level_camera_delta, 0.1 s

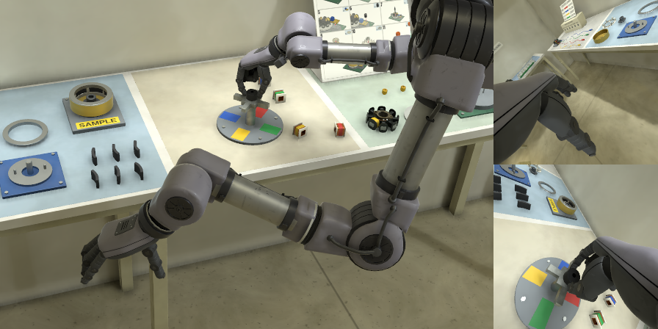R 71 1028 1611, 0 100 0, -90 0 44, 11, tips 12 28 124, 22 65 125, 5 44 67, -11 40 59, -27 38 54. L -156 943 899, 0 100 0, 99 0 -13, 96, tips 15 12 123, 26 -105 124, 5 -106 125, -16 -106 122, -40 -102 103. Base. Camera 1131, 3 62 79, 100 -5 0

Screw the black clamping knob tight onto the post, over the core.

R500500501500524500489t509539482i497463480m500500498r500501498l500501498 L500500500 B500500500
